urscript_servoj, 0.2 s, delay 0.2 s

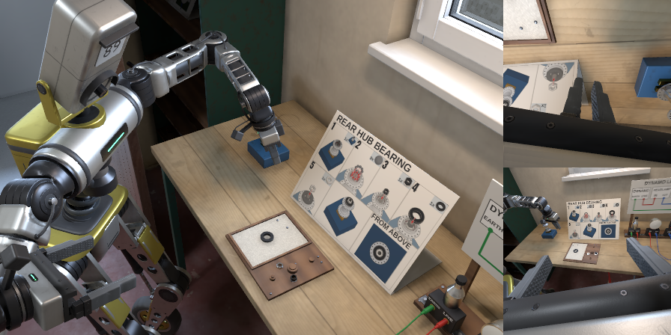R joints 16 64 48 103 -50 97 -32, 321 -373 441, 47 84 -26, 88 -46 10, 110. L joints 94 70 -97 121 -105 81 -98, 422 297 141, 26 7 -96, -48 88 -6, 15. Torso joints 417. Base. Camera 664 -742 1019, -22 73 -65, 96 29 0
servoj([0.2734, 1.1224, 0.8304, 1.7935, -0.8733, 1.6957, -0.5580]) # right
rq_move(0) # right
servoj([1.6426, 1.2140, -1.6857, 2.1126, -1.8311, 1.4126, -1.7099]) # left
rq_move(221) # left
set_torso([0.417])
set_base([0.000, 0.000, 0.0000])

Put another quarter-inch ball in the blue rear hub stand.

servoj([1.5508, 0.8726, -1.7079, 1.9814, -1.9675, 1.3992, -1.5224]) # left
